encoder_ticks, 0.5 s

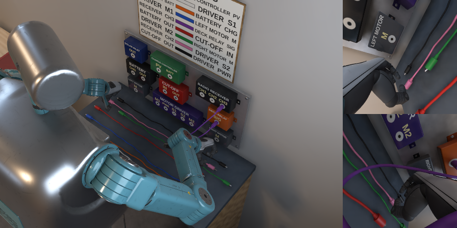R joints 36 26 -62 86 -2 -76 52, 502 -209 29, 2 -37 -93, 100 0 3, 10, tips 17 29 106, 18 64 107, 7 43 74. L joints 35 42 -62 89 5 -63 50, 501 321 27, 4 37 -93, -100 2 -4, 10, tips 17 -29 106, 17 -65 108, 7 -43 75. Torso joints 451. Base. Camera -295 -671 1308, 52 42 -74, 64 -77 0
2462,2343,1337,3028,2029,1185,2638,10,17,29,106,18,64,107,7,43,74,2447,2529,1348,3064,2104,1333,2619,10,17,-29,106,17,-65,108,7,-43,75,451,0,0,2048

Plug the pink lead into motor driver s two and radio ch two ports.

2457,2317,1333,2962,2005,1223,2656,9,18,29,107,18,65,107,7,44,74,2430,2519,1350,2997,2087,1389,2630,10,17,-28,107,17,-65,108,7,-43,74,451,0,0,2048
